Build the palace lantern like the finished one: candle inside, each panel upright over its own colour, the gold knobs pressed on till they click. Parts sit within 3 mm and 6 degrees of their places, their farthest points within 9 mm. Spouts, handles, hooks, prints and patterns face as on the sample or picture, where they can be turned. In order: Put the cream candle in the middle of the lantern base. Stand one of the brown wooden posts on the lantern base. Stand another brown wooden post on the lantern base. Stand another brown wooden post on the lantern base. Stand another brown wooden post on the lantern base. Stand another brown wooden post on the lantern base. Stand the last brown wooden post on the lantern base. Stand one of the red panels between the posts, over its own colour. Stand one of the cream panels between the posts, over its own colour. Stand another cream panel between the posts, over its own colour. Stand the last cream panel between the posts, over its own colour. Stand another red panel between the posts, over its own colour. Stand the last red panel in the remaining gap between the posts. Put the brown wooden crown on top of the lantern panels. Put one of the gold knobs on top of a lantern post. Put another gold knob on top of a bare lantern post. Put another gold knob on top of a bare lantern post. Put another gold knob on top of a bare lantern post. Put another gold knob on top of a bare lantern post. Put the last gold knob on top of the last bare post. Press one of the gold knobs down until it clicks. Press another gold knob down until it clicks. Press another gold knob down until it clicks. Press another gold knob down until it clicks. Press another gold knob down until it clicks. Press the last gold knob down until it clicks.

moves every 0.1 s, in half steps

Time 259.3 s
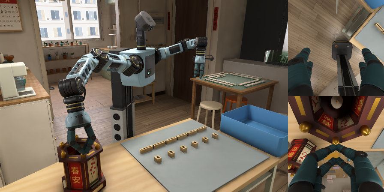C519 R447603403518593467587501550000t518494630i519506630m481506631r481494631e443541496 L596584605500600500463500407112t519566631i519434631m481434631r481566631e586541679

R502532494r500510496
Rm500491496r500509496
Rt501506498m500490496r500510496
hold
hold
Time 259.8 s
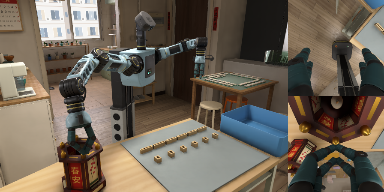C519 R447603403518593467587501550000t518494630i519506629m481506631r481494631e444541496 L596584605500600500463500407112t519566631i519434631m481434631r481566631e586541679

R501516496
R501502498
R500488500
R496474505500502497500
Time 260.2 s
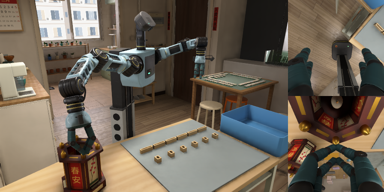C519 R447603403518593468587501550000t518495630i519505629m481506632r481494632e443540496 L596584604500600500463500407112t519566631i519434631m481434631r481566631e586541679

R479468509500514497500m500489495r500511495
R458470512498532499500t500505498i500492497m500488495
R431482510498552499500t500506497i500490496m500487494r500512494
R414494506500566500500t500508497i500489495m500486493r500514493
